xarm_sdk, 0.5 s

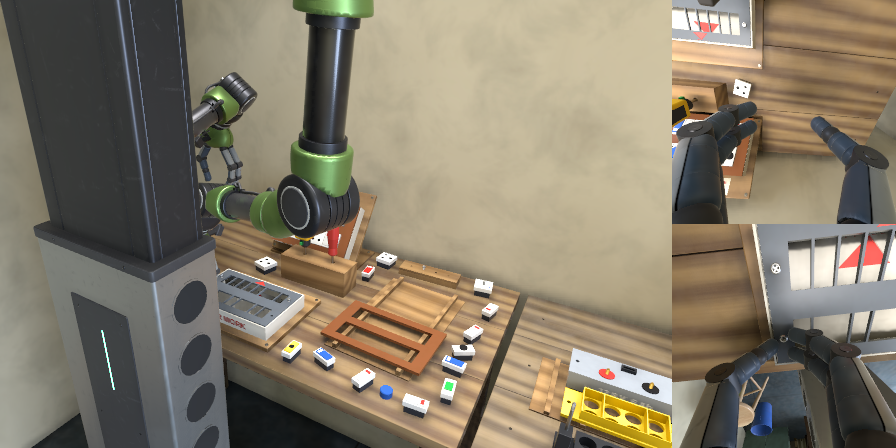R 180 172 63, 0 -4 -100, 0 -100 4, 9, tips 0 -14 146, 12 13 147, -12 11 146. L 374 269 251, 0 0 -100, 0 100 0, 60, tips 0 39 146, 12 -38 147, -12 -38 147. Base. Camera -527 -574 676, 80 44 -41, 49 -87 3
right.set_servo_cartesian([180.4, 172.0, 63.4, 177.8, -0.2, -0.1])
right.set_gripper_position(60)
right.move_thumb(0.0, -14.0, 145.7)
right.move_index(11.5, 13.2, 147.2)
right.move_middle(-11.5, 10.9, 146.5)
left.set_servo_cartesian([373.8, 268.9, 250.7, 179.9, 0.0, -179.8])
left.set_gripper_position(401)
left.move_thumb(0.0, 38.9, 145.7)
left.move_index(11.5, -37.7, 146.8)
left.move_middle(-11.5, -37.7, 146.8)
base.move(0.0, 0.0, 0.0)

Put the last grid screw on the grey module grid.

right.set_servo_cartesian([180.5, 171.8, 73.4, 177.8, -0.2, -0.1])
right.set_gripper_position(105)
right.move_thumb(0.0, -17.1, 145.6)
right.move_index(11.5, 15.7, 146.2)
right.move_middle(-11.5, 15.8, 146.5)
left.set_servo_cartesian([373.8, 268.9, 250.7, 179.8, -0.1, -179.8])
left.set_gripper_position(405)
left.move_thumb(0.0, 38.9, 146.1)
left.move_index(11.5, -38.1, 146.9)
left.move_middle(-11.5, -38.1, 146.9)
base.move(0.2, 0.0, 0.0)
